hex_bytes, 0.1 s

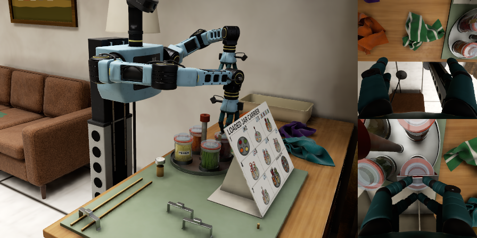R 222 456 1287, 0 100 0, 53 0 85, 18, tips 18 -16 130, 19 18 131, -19 7 127, -19 -6 127. L 246 302 1587, 0 100 0, -52 0 -86, 112, tips 19 66 131, 19 -66 131, -19 -66 131, -19 66 131. Base. Camera 611, 1 31 95, 100 -3 0

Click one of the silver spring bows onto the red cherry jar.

800800800800800800C828007DC80180081F8038008298088007D7808800800800800800800000800800800800800800800800800800800800800800800
